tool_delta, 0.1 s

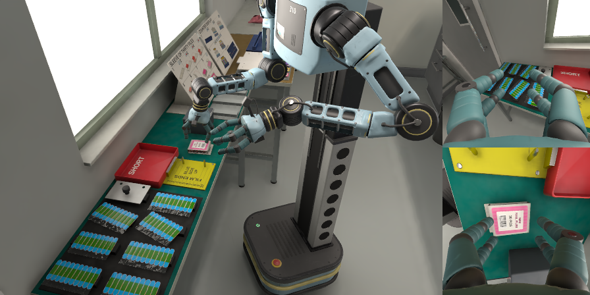R -125 806 1158, -15 99 3, -97 -15 19, 68, tips 19 -44 132, 19 41 132, -19 41 132, -19 -41 132. L -25 565 780, -93 30 -20, -15 17 97, 40, tips 19 28 131, 19 -28 131, -19 -28 131, -19 28 131. Base. Camera 1675, -2 60 80, 100 3 0

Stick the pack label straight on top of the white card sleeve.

R500482463476500499512t500495500i500507499m500507499r500493499 L500500500500500500500t500501500i500500500m500500500r500500500 B500500500
